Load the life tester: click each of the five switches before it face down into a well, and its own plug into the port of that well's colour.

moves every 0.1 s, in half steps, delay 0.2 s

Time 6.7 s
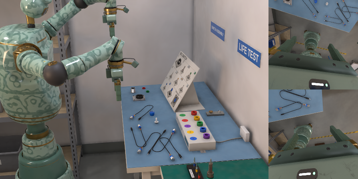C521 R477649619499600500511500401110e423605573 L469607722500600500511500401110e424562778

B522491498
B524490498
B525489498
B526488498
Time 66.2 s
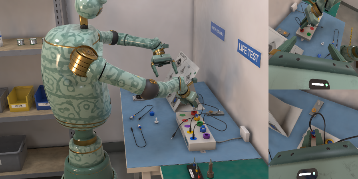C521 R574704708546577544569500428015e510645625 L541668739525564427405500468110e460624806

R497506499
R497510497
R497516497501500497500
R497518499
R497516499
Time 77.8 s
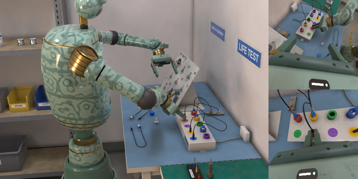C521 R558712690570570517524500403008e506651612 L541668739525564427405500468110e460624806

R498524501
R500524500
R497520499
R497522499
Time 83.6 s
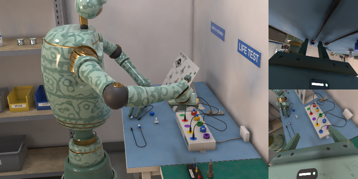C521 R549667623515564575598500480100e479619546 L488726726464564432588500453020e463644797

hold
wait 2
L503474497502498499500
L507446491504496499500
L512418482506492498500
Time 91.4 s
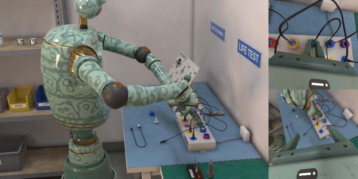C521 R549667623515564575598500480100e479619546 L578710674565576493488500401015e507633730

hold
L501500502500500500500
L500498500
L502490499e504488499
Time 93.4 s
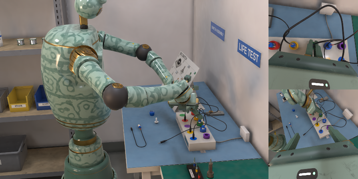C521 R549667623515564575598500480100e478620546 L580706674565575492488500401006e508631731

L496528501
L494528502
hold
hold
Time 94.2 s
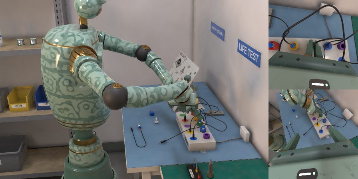C521 R549668623515564575598500480100e478620546 L579706674565575492488500401023e508631731

hold
L496496500
L484480502
L465458505501500502500e510464531
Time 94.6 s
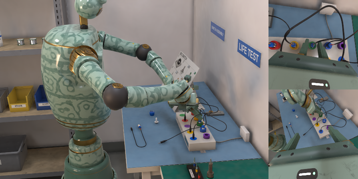C521 R549667623515564575598500480100e478620546 L579706674564576492488500401030e508630732

L445434508502500510500e514442542
L430424508503498520513e513432538
L429434500503492535500
L430454486504484550500
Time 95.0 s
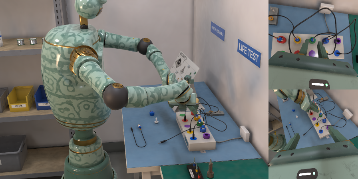C521 R549667623515564575598500480100e478620546 L571695675561579493488500401035e510623738

L431480471502476555500
L431498460500470556500
L431514454499464552500
L432522451495462547500
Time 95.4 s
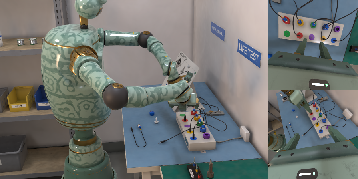C521 R549667623515564575598500480100e478620546 L554688670526596501505499400043e511614733

L434530451491462544500
L436536452487462544500
L439544453484462543500
L441552454483464539500
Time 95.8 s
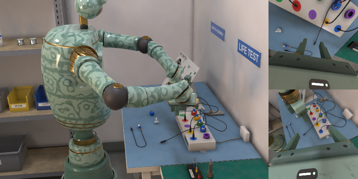C521 R549667623515564575598500480100e478620546 L540694659493600497533500406043e509620722

L448566460483468532500
L457576467484474525500
L473570480489484517500
L488552492494492507500
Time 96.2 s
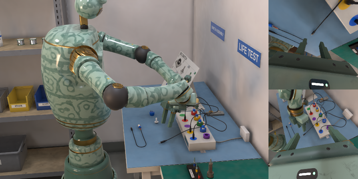C521 R549667623515564575598500480100e478620546 L529708651471594481554500416043e505633717

L495530498
hold
hold
hold
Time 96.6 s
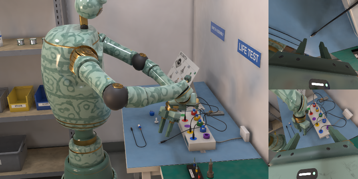C521 R549667623515564575598500480100e478620546 L527716650468592478557500418043e502639714

hold
L499512498500500500490
L497526497
L497536497
L497536497
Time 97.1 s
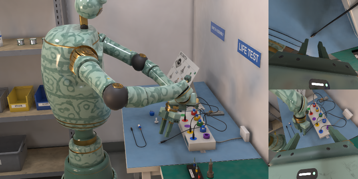C521 R549667623515564575598500480100e478620546 L527718649468592478557500418033e501640712

L497530499
L500520500
L500510500
hold
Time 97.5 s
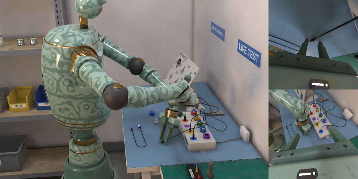C521 R549667623515564575598500480100e478620546 L527725649468592478557500418033e497643707

hold
L500498500502500499466
hold
hold
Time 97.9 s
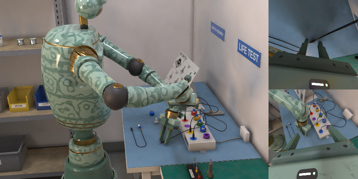C521 R549667623515564575598500480100e478620546 L527725649468592478557500418016e497643706

hold
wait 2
L498500501500500500510
L498500501500500500509
hold
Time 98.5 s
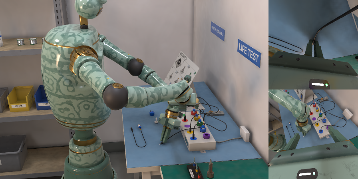C521 R549667623515564575598500480100e478620546 L527725649468592479557501418008e497643706

hold
L499498498
L497498499
L495498498
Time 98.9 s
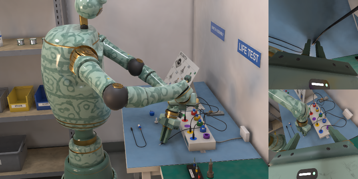C521 R549667623515564575598500480100e478620546 L527725649468592479557501418018e497643706

L495502498
hold
hold
hold
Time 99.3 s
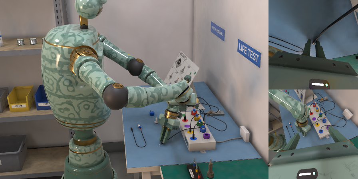C521 R549667623515564575598500480100e478620546 L526725649468592479557501418017e497644706

L500500500500500500483
hold
hold
hold
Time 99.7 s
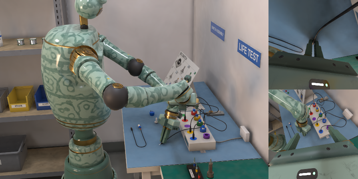C521 R549667623515564575598500480100e478620546 L526726649468592479557501418008e496644706

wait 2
L498474501
L500448504501502497500e537468550
L507426519505506492500e546446564
L511416534511508485500e545430566
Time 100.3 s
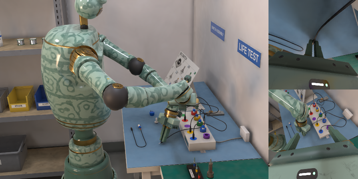C521 R549667623515564575598500480100e478620546 L526720648470593479557500418008e500641711

L518418553516514475500
L525430565521518466500
L528442573522518462500
L531452576523520459500
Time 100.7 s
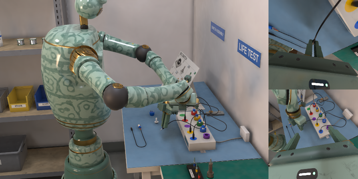C521 R549667623515564575598500480100e478620546 L531704658486599492549499413008e509625725

L534462577522520457500
L535468581521520455500
L536478582518520452500
L538486582518522452500
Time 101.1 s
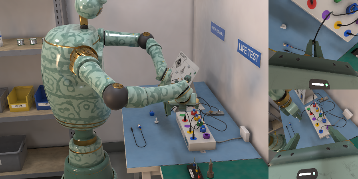C521 R549667623515564575598500480100e478620546 L538695675518598507536500407008e511611735

L540494581515522451500
L540502581513522450500
L540512577509520451500e487544572
L543522573507520452500e474582589
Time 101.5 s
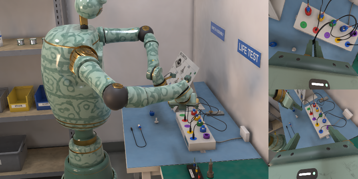C521 R549667623515564575598500480100e478620546 L545694690549587511522500402008e511607743

L547538561503518458500e465602580
L546552547502514467500e460600558
L534550528501506480500e471572526
L521538511501502491500
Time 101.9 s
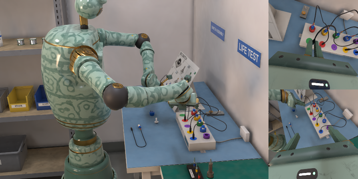C521 R549667623515564575598500480100e478620546 L556702705576565506508500400008e504626762

L511522502
hold
hold
hold
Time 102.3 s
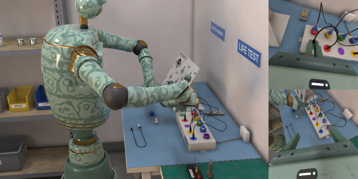C521 R549667623515564575598500480100e478620546 L559707707578562505507500400008e502631762

L500502500501500497500
L500504500500500494500
L499510498499500492500
L499514498500500494500e491528499
L499514498500500496500e488528502
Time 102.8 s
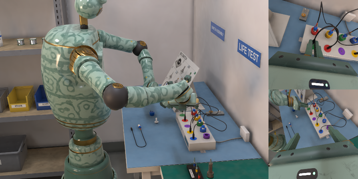C521 R549667623515564575598500480100e478620546 L559708707580560505506500400008e502632762

L501510502e491520504
Le494510502
hold
hold
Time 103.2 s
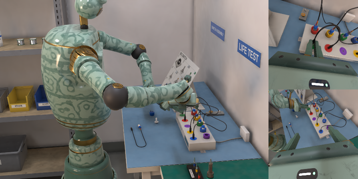C521 R549667623515564575598500480100e478620546 L559710706582557505507500400008e500637762

hold
L498510501
L498518501
L498522501
L498522501
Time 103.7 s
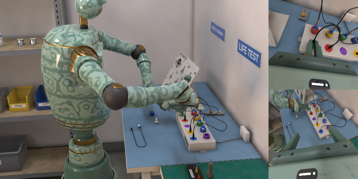C521 R549667623515564575598500480100e478620546 L559711706582557505507500400008e500639761

L498524501
L498520501
hold
hold
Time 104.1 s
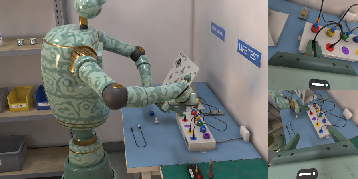C521 R549667623515564575598500480100e478620546 L559713706583556506507500400008e499640761

hold
L498508501
L498498501
L498496501
hold
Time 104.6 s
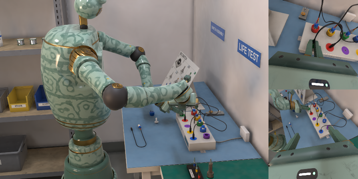C521 R549668623515564575598500480100e478620546 L559713706582556506507500400008e499640761

hold
hold
R490504508493512503460 L498496501500500500516
R481510518485524506460 L496494500
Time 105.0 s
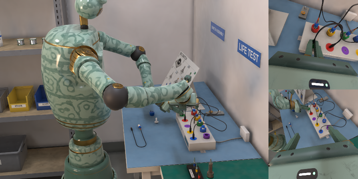C521 R549667623515564575598500480100e478620546 L559713706582558505506500400008e499640761

R471516530478536509460 L478482500e500490506
R466520539474544510483 L459470499501500502500e498486518
R465520542473548513500 L444456498501502513500e499474530
R465520542474550516500 L434444502499504524500e499458541
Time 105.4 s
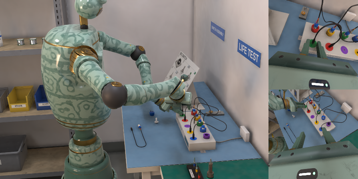C521 R545670628525574562592501461044e478617545 L556710706581558505506500400024e499638764

R467520543475554518500 L446430515499518526500e494428562
R468518540477552519500 L466422528500532523500e481410578
R479512528486534514500 L483444522501526515500e468460568
R492504512494514507500 L494476507500512504500e462528540
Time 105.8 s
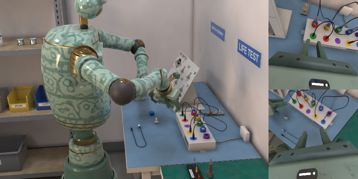C521 R537675637534587536572500431044e490617553 L544698708572569498497500400024e497624776

R497502499 L499496498e460566524
Le459572516
Le457572510
L501498502e456570502
